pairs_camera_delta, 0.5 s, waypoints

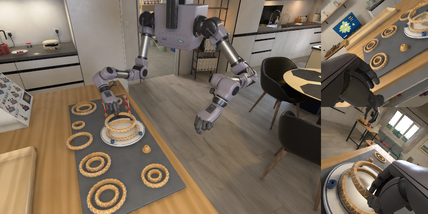R -268 34 1132, 10 92 39, 58 27 -77, 6, tips 15 39 123, 22 59 125, 5 60 125, -12 43 56, -28 40 51. L 195 103 880, -1 85 53, 86 -26 44, 22, tips 15 -28 125, 22 -66 126, 5 -66 125, -11 -40 66, -27 -38 59. Base. Camera 1583, 1 -85 -53

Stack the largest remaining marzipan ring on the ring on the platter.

R: position x=+2 y=+26 z=+19 rotation rx=-0.9 ry=+1.2 rz=-2.0 grip=-6 thumb thumb_x=+2 thumb_y=+17 thumb_z=-7 index index_x=-1 index_y=-11 index_z=-4 middle middle_x=+0 middle_y=-10 middle_z=-5 ring ring_x=+0 ring_y=+0 ring_z=+0 little little_x=+0 little_y=-1 little_z=+1 | L: position x=+0 y=+0 z=+0 grip=+1 thumb thumb_x=+0 thumb_y=+0 thumb_z=+0 middle middle_x=+0 middle_y=+0 middle_z=+0 ring ring_x=+0 ring_y=+0 ring_z=+0 little little_x=+0 little_y=+0 little_z=+0 | base forward=+0 left=+0 turn_left=+0.0
